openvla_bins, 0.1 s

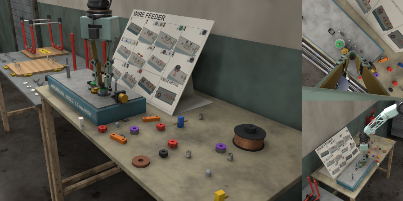R -186 -80 1124, -1 93 38, 95 13 -28, 24. Base. Camera 1308, 1 -92 -38

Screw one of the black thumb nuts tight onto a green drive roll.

127 128 128 128 123 126 50 128 128 128
